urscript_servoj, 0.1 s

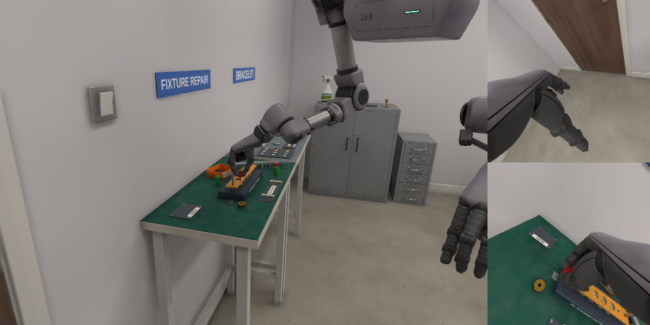R joints -25 -5 104 -42 -57 65, 308 -327 121, 4 -5 -100, 61 -79 7, 7, tips 15 36 124, 21 57 125, 5 58 125, -12 42 56, -28 39 51. L joints -20 22 121 13 -63 12, 381 348 206, 0 0 -100, -100 0 0, 96, tips 15 12 123, 26 -105 124, 5 -106 125, -16 -106 122, -40 -102 103. Torso joints 680. Base. Camera 924 469 476, -59 -75 -30, -79 62 1
servoj([-0.4425, -0.0959, 1.8226, -0.7402, -0.9864, 1.1419]) # right
rq_move(237) # right
set_thumb([0.015, 0.036, 0.124]) # right
set_index([0.021, 0.057, 0.125]) # right
set_middle([0.005, 0.058, 0.125]) # right
set_ring([-0.012, 0.042, 0.056]) # right
set_little([-0.028, 0.039, 0.051]) # right
servoj([-0.3448, 0.3829, 2.1108, 0.2332, -1.0979, 0.2172]) # left
rq_move(0) # left
set_thumb([0.015, 0.012, 0.123]) # left
set_index([0.026, -0.105, 0.124]) # left
set_middle([0.005, -0.106, 0.125]) # left
set_ring([-0.016, -0.106, 0.122]) # left
set_little([-0.040, -0.102, 0.103]) # left
set_torso([0.680])
set_base([0.000, 0.000, 0.0000])

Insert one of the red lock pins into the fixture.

servoj([-0.5339, 0.0578, 1.9815, -0.5662, -1.0205, 1.0542]) # right
rq_move(255) # right
set_thumb([0.018, 0.063, 0.112]) # right
set_index([0.020, 0.042, 0.119]) # right
set_middle([0.005, 0.045, 0.118]) # right
set_ring([-0.011, 0.042, 0.057]) # right
set_little([-0.027, 0.039, 0.051]) # right
servoj([-0.3454, 0.3781, 2.1116, 0.2297, -1.0987, 0.2150]) # left
